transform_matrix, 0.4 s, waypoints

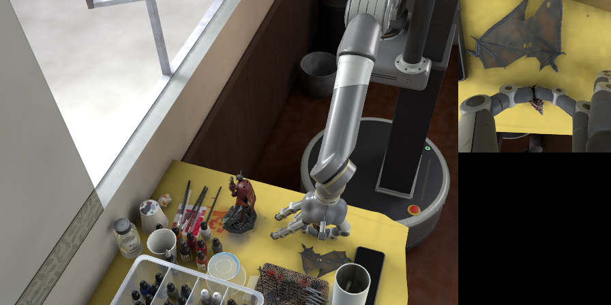R 61 698 12, 8 1 -100, 99 15 9, 2, tips 0 -15 155, 30 111 168, 0 11 161, -30 111 168. Camera -105 1470 1253, 30 -59 -75, -92 -37 -8
matrix: -0.148 0.985 0.085 0.061 0.989 0.148 0.013 0.698 0.000 0.086 -0.996 0.012; gripper: 0.002; thumb: 0.000 -0.015 0.155; index: 0.030 0.111 0.168; middle: 0.000 0.011 0.161; ring: -0.030 0.111 0.168

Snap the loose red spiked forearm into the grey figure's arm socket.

matrix: -0.148 0.985 0.085 0.061 0.989 0.148 0.013 0.699 0.001 0.086 -0.996 0.020; gripper: 0.000; thumb: 0.000 -0.011 0.154; index: 0.030 0.111 0.169; middle: 0.000 -0.003 0.151; ring: -0.030 0.100 0.174
